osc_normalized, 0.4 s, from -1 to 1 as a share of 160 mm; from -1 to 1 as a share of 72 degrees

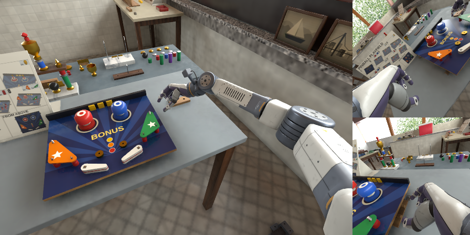R 704 -87 853, -16 71 -68, 98 22 0, 33, tips 15 14 124, 15 80 125, 6 43 74, -10 41 66, -21 40 59. L 379 443 1007, 0 0 -100, -99 10 0, 18, tips 15 -24 124, 15 -70 125, 6 -44 74, -10 -40 66, -21 -39 59. Base. Head -13 44. Camera 130 -18 1330, 70 -16 -70, -22 -98 0

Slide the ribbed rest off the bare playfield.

[-0.016, 0.096, -0.105, 0.025, 0.000, -0.001, 0.32, 0.000, 0.000, 0.000, 0.000, 0.000, 0.000, 0.000, 0.000, 0.000, 0.000, 0.000, 0.000, 0.000, 0.000, 0.000, 0.000, 0.000, 0.000, 0.000, 0.000, 0.000, 0.63, 0.000, 0.000, 0.000, 0.000, 0.000, 0.000, 0.000, 0.000, 0.000, 0.000, 0.000, 0.000, 0.000, 0.000, 0.000, 0.000, 0.000, 0.000, 0.000, 0.000]
